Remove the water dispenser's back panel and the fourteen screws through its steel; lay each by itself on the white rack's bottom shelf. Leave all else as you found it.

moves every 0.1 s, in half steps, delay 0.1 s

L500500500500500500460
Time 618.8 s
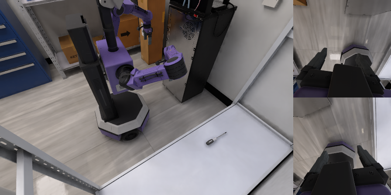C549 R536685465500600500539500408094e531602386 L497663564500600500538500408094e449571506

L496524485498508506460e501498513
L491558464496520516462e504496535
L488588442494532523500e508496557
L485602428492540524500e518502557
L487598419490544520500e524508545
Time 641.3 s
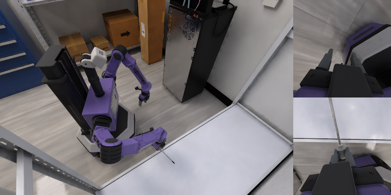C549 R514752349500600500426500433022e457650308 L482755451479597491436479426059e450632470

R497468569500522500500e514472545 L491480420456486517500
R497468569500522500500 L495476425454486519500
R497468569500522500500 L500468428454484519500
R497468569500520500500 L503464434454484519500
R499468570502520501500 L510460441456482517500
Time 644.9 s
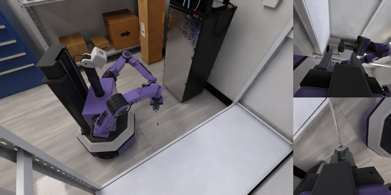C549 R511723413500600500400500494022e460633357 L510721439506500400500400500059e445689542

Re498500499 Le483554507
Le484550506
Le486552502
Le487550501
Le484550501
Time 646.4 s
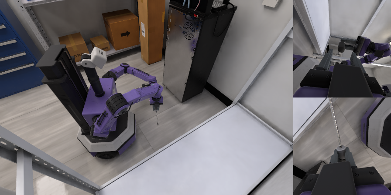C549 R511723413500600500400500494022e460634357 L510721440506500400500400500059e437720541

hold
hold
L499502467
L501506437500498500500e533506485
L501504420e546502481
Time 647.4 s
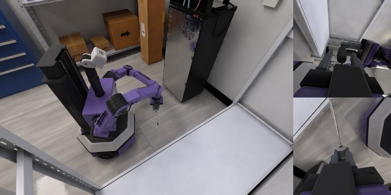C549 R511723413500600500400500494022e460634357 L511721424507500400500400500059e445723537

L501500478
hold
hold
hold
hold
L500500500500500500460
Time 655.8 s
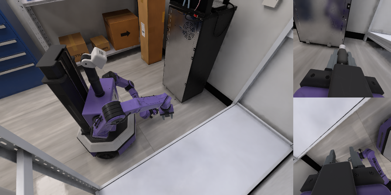C549 R534720388521598505403521492047e458633344 L533791475585505552552503415030e447752510

R590578351488474455500e518516468
R575578344486468455500e518518468
R557576342481462454500
R535574342480458456500
R513570349478454459500
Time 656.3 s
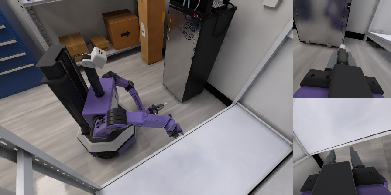C549 R552736360548588505416547473047e462637337 L533791475585505552552503415030e447752510

R491564358476452461500
R469560372480452463500
R450552385483454466500e513520475
R435544399486458468500e510520475
R424536413490462473500e511518478
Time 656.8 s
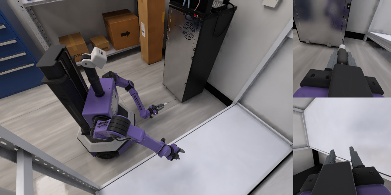C549 R551749332567573513445560443047e464641329 L533791475585505552552503415030e447752510

R417524428496466475500e506518475
R414514438501472478500e503516472
R416506449505478479500e501516474
R420500457507484480500e500514476
R427496465510488483500e499512477
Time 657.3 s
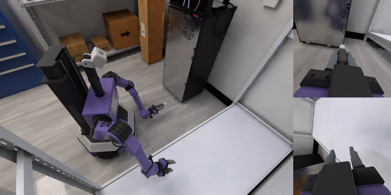C549 R535754317574562527470566431047e466644325 L533791475585505552552503415030e447752510

R435492470511492485500e497510480
R445490477510494490500e497508483
R456490483509496491500e497506488
R467492488e499504492
R479496492e499504494
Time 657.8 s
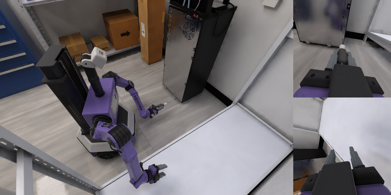C549 R523752311578552535481572433047e465646321 L533791475585505552552503415030e447752510

Re500502497
R497500498501500498500
hold
hold
hold
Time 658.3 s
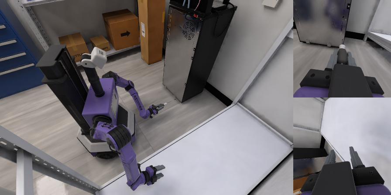C549 R520752310578551536483574435047e465646320 L533791475585505552552503415030e447752510

L502500501
L516502504501500498500e495508494
L541512515502500497500e491516481
L563528528e488524469
L568542539e487526463
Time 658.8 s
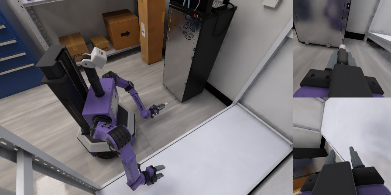C549 R520752310579550536483574435047e465647320 L536792476585504553553503415030e446753509

L555544540499500502500e488522469
L532534528e488514482
Le493506493
hold
hold
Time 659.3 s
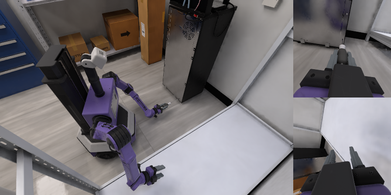C549 R520752310579550536483574435047e465647320 L545799482585504553553503415030e445756503

hold
L514502508500502500500
L527502517
L530502519
L526500516
L517500510
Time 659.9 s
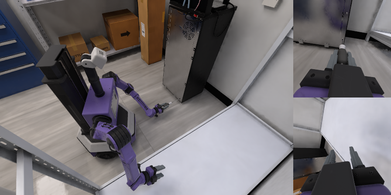C549 R520752310579550536483574435047e465647320 L548799484585504552552503415030e446756503

L513500507
L508500503
L505500504
hold
hold
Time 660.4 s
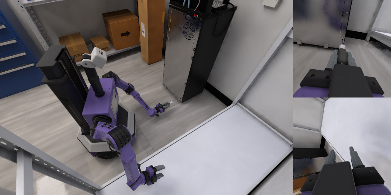C549 R520752310579550536483574435047e465647320 L550799485585505552552503414030e447755503

hold
L502498501
L503498502
hold
hold
L502498501500500500500
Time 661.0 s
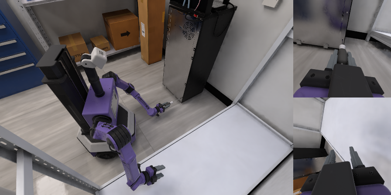C549 R520752310579550536483574435047e465647320 L551799485585505552552503414030e448755503

hold
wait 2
L503500502
hold
L505500504
hold
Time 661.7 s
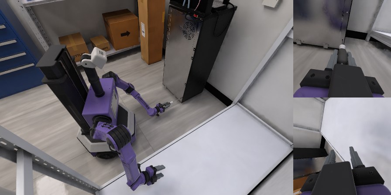C549 R520752310579550536483574435047e465647320 L551799485585505552552503414030e448755503

L505498504
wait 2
L503496502
L502496501
hold
L502496501
hold
L503498502
L508500503
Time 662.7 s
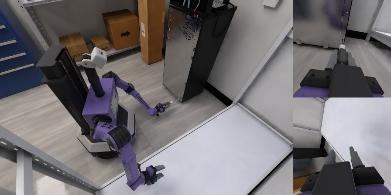C549 R520752310579550536483574435047e465647320 L551799485585506552552503414030e448755504

L509500504494500495500
L509500504462498478500e499502494
L510498507430496460500e495502496
L510498507435498460500
L510498507457498474500
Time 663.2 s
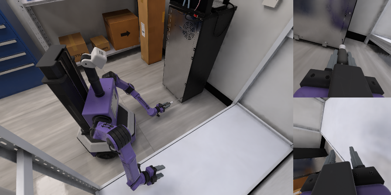C549 R520752310579550536483574435047e465647320 L551799485585505552552485416030e447755503

hold
hold
hold
hold
L510498507460498476500
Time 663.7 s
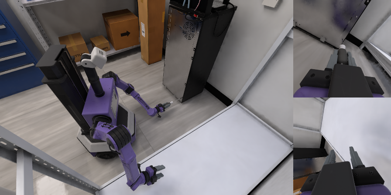C549 R520752310579550536483574435047e465647320 L551799485585505552550465421030e447755502

L508498506422496454500e499502502
L508498506391494436500e496502502
L508498506378494430500e494504501
R500498500 L508498506373494426500e494502501
L506498505372494425500e496502499
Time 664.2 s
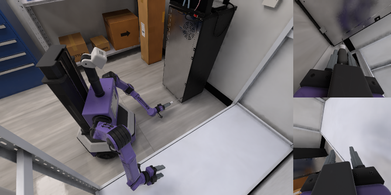C549 R520752310579550536483574435047e465647320 L551799485585505552535421450030e446756502

L506498505372494425500e496502499
L506498505372492425500e496502499
L506498505372492425500e498502499
L506500505373492426500e498502499
L506500505373492426500e498502499
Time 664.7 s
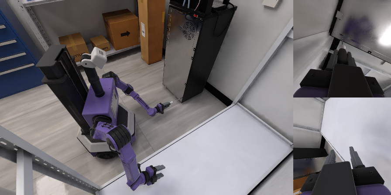C549 R520752310579550536483574435047e465647320 L551799485586505551487406532030e445757502

L506500505372494425500e497502498
L506498505372494425500e497500498
L506498505372494425500e498500499
L506498505372494425500e498500499
L506498505372494425500e500502497
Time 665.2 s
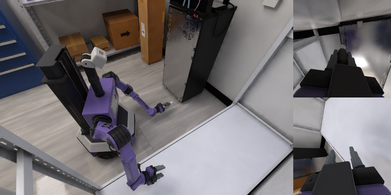C549 R520752310579550536483574435047e465646320 L551799485586505551451478585030e444757501

L506498505372494425500e500502497
L508498503371494427500e500502497
L508498503372494425500e500502497
L508498503380494431500e500500497
L502498501418496453500
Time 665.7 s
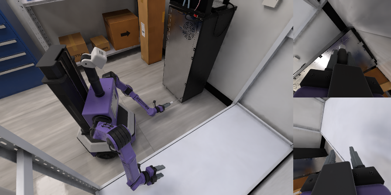C549 R520752310579550536483574435047e465646320 L551799485586504551461570560030e443758501

L498498499464498479500
L498498499503500502500
L498500499530502517500
L498500499561504534500
L498500499589506551500e500500503
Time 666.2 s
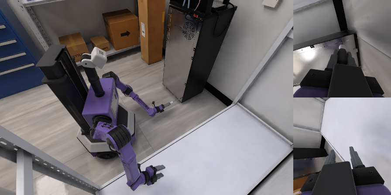C549 R520752310579550536483574435047e465646320 L551799485586505551473589537030e443758501

L500500500608506563500
L500498500616508569500e499500502
L500498500619508568500
L502498501620508569500
L500500500620508569500e503498502
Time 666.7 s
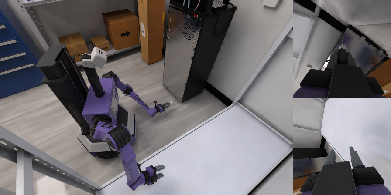C549 R520752310579550536483574435047e465646320 L550799485586505551451538579030e443758501

L500500500620508569500
L502500501620508569500e500500503
L500500500620508569500
L500498500622508570500
L500498500621508572500e503498502
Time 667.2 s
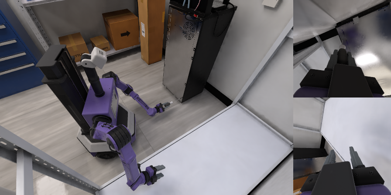C549 R520752310579550536483574435047e465646320 L551799485586505551463439570030e444757502

L500498500621508572500
L500500500620508569500
L500500500620508569500e504498501
L500500500620508569500
L502498501619508571500
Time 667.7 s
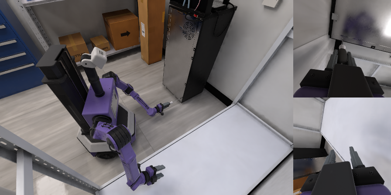C549 R520752310579550536483574435047e465646320 L550799485586506551507400499030e445756502

L502498501619506571500e504498501
L500500500621506572500
L500500500622508570500e502500497
L500500500622508570500
L500500500619508571500
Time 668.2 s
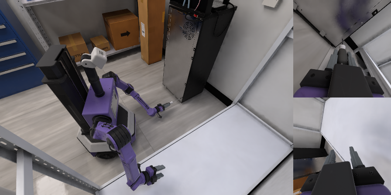C549 R520752310579550536483574435047e465646320 L550799485585505552546447429030e446756503

L500500500620508569500e506496502
L502500501616506569500
L503498502595506556500
L508498503570504540500
L505498504540502524500
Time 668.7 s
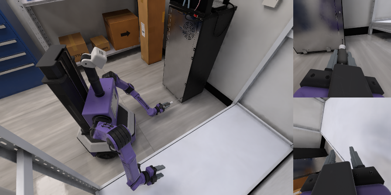C549 R520752310579550536483574435047e465646320 L551799485586505552547535419030e447755503

hold
hold
L503500502
hold
hold
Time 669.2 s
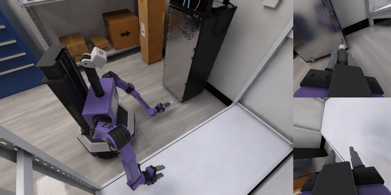C549 R520752310579550536483574435047e465646320 L551799485586505552541554426030e448754503

L505498504460498476500e495506496
L506498505421496453500
L506498505387494434500
L506498505375492427500e495504496
L506498505370492424500e494506495
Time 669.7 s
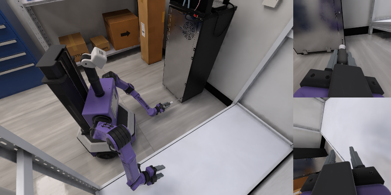C549 R520752310579550536483574435047e465646320 L551799485585505552550521416030e447755503

L506498505368492423500e494506495
L506498505368492423500e494504498
L506498505367492421500e496502499
L506500505367492421500e496502499
L506500505367492421500e496502499
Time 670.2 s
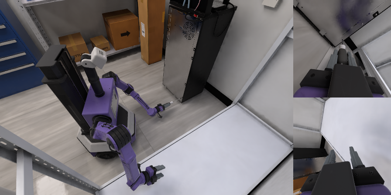C549 R520752310579550536483574435047e465646320 L551799485585505552542435437030e446756502

L506498505368494423500e496502499
L506498505368494423500e496502499
L506498505368494423500e496502499
L506498505367492421500e498502499
L506498505367492421500e498502499
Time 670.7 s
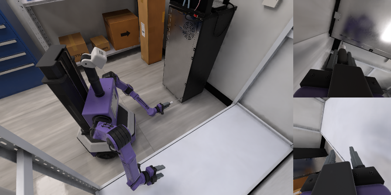C549 R520752310579550536483574435047e465646320 L551799485586505551491404525030e444757502

L506498505366494423500e497502500
L506498505368494423500e498500499
L508498503368494423500e500500497
L508498503368492423500e500500497
L508498503367494421500e500502497
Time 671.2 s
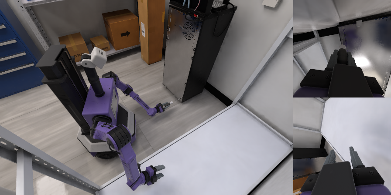C549 R520752310579550536483574435047e465646320 L551799485586505551454463581030e443758501

L506498505367494421500e500502497
L506498505367494421500e500500497
L506498505368494423500e500500497
L508498503375494427500e500500497
L502498501415496451500
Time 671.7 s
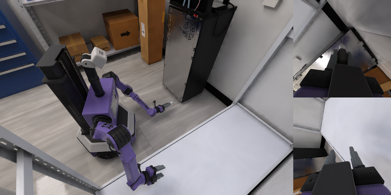C549 R520752310579550536483574435047e465646320 L551799485586504551457561567030e443758500

L498496499459498478500
L498498499502500501500
L498498499528502515500
L498500499561504534500
L500498500587506550500e499500504
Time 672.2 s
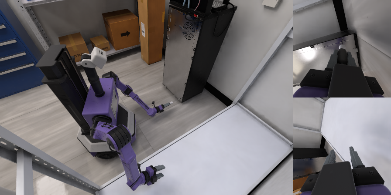C549 R520752310579550536483574435047e465646320 L550799485586505551473588538030e443758500

L500500500606508562500
L500500500615508566500
L500500500620508569500e500498503
L501498498620508569500
L500498500620508569500e500500500
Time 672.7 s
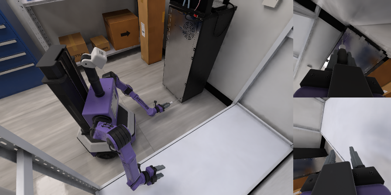C549 R520752310579550536483574435047e465646320 L550799485586505551450529582030e443758501

L500498500620508569500
L500500500622508570500
L502500501622508570500e503498502
L502500501622508570500
L500498500619508571500
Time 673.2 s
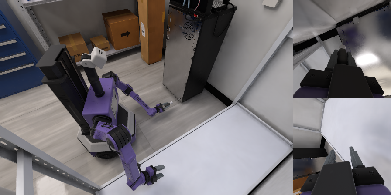C549 R520752310579550536483574435047e465646320 L550799485586505551463438569030e444757502

L500498500619508571500e503498502
L500498500619508571500
L500500500620508569500e501500498
L500500500622508570500
L500500500622508570500
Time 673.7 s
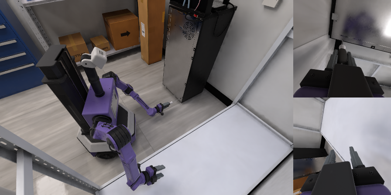C549 R520752310579550536483574435047e465646320 L550799485586506551508400499030e444757502

L500500500622508570500e504498501
L500500500619508571500
L502498501619506571500
L501498498619506571500e504498501
L502498501620508569500
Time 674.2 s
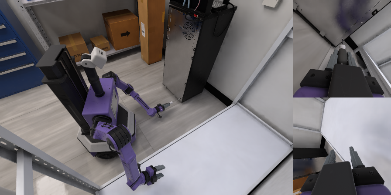C549 R520752310579550536483574435047e465646320 L550799485586505552546447429030e445756502

L500500500620508569500e503498500
L502500501616508569500
L503500502595506556500
L508500503570504540500
L506500505540502524500
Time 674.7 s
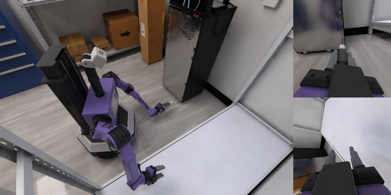C549 R520752310579550536483574435047e465646320 L550799485585505552547535419030e447755503

hold
hold
L503498502502500501500
hold
hold
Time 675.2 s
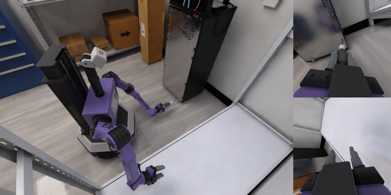C549 R520752310579550536483574435047e465646320 L551799485585505552541554427030e447755503

L505500504460498476500e495504496
L506500505421496453500
L506500505387494434500e494506495
L506498505375494427500e494504498
L506498505370494424500e494504498
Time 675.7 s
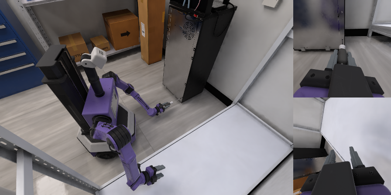C549 R520752310579550536483574435047e465646320 L551799485585505552551511415030e447756502

L506498505368492423500e496504499
L506498505367492421500e496504499
L506498505366492423500e496502499
L506498505367494424500e496502499
L506498505368494423500e497500500
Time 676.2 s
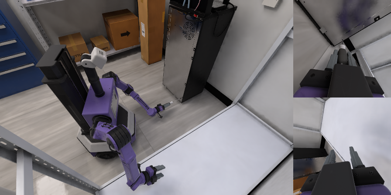C549 R520752310579550536483574435047e465646320 L551799485585505552535421450030e445757502

L506500505368492423500e497502500
L506500505367492421500e498502499
L506498505367492421500e497502500
L506498505367494421500e497502500
L506498505368494423500e498502499
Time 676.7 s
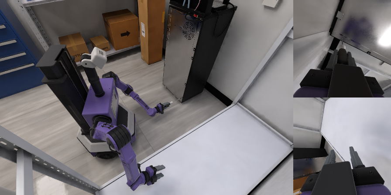C549 R520752310579550536483574435047e465646320 L551799485586505551486407534030e444757501

L506498505368494423500e498500499
L508498503367492424500e500500497
L508498503366494423500e498500499
L506498505367494421500e498502499
L506498505367494421500e498502499
